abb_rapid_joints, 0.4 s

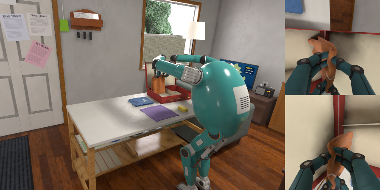R joints 111 48 -77 80 71 -72 -113, 691 -102 218, 49 1 -87, -87 11 -49, 1, tips 0 -8 145, 12 10 146, -12 9 146. L joints 112 32 -72 63 -108 71 49, 710 -1 223, 47 -12 -87, 87 -11 48, 3, tips 0 5 144, 12 -16 146, -12 -15 145. Torso joints 406. Base. Camera -721 1227 684, 75 -56 -34, -58 -81 6
T_ROB_R: MoveAbsJ [111.1,48.0,-77.3,79.9,70.6,-71.9,-113.5], vmax, fine, tool0;
T_ROB_R: g_MoveTo 0.6;
T_ROB_R: Set_thumb [0.0,-8.2,144.8];
T_ROB_R: Set_index [11.5,9.6,145.6];
T_ROB_R: Set_middle [-11.5,9.3,146.3];
T_ROB_L: MoveAbsJ [112.4,32.5,-72.4,62.6,-108.4,70.5,49.4], vmax, fine, tool0;
T_ROB_L: g_MoveTo 3.1;
T_ROB_L: Set_thumb [0.0,4.7,143.6];
T_ROB_L: Set_index [11.5,-15.7,145.9];
T_ROB_L: Set_middle [-11.5,-15.3,145.4];
Set_torso [406.4];
Set_base [0.0,0.0,0.0];

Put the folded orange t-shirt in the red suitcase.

T_ROB_R: MoveAbsJ [110.4,48.4,-77.3,81.3,70.8,-71.8,-113.0], vmax, fine, tool0;
T_ROB_R: g_MoveTo 0.0;
T_ROB_R: Set_thumb [0.0,14.3,131.6];
T_ROB_R: Set_index [11.5,-7.3,137.7];
T_ROB_R: Set_middle [-11.5,-9.1,137.2];
T_ROB_L: MoveAbsJ [111.7,33.2,-72.6,64.6,-108.5,70.8,50.6], vmax, fine, tool0;
T_ROB_L: g_MoveTo 0.5;
T_ROB_L: Set_thumb [0.0,-14.9,131.6];
T_ROB_L: Set_index [11.5,2.1,138.8];
T_ROB_L: Set_middle [-11.5,0.4,138.9];
Set_base [0.0,0.2,0.0];
